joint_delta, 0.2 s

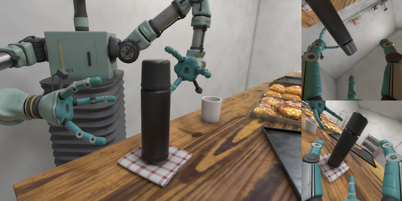R joints 79 14 -96 87 15 21 141, 497 221 167, -1 100 1, 100 1 4, 142, tips 0 -82 147, 71 41 146, -71 41 146. L joints -9 133 -68 137 54 100 -125, 347 424 230, 94 -35 0, 35 94 0, 142, tips 0 82 146, 71 -41 147, -71 -41 147. Torso joints 341. Camera 930 357 322, -95 -4 -30, -4 100 0

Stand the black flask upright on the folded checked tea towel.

done
